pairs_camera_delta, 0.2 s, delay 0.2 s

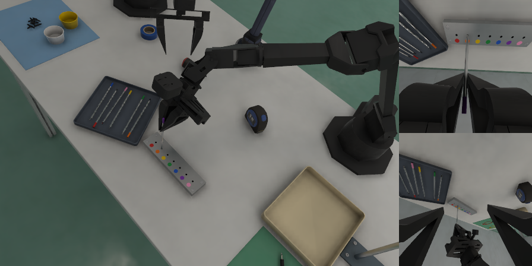R -56 -222 779, -6 92 38, 98 -1 17, 66. L -90 -14 697, -57 73 38, 66 68 -31, 3. Camera 713, 14 -53 -84

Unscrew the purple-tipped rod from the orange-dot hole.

R: position x=+0 y=+0 z=+0 | L: position x=+1 y=+0 z=+0 rotation rx=+1.8 ry=-11.8 rz=-18.6 grip=-3
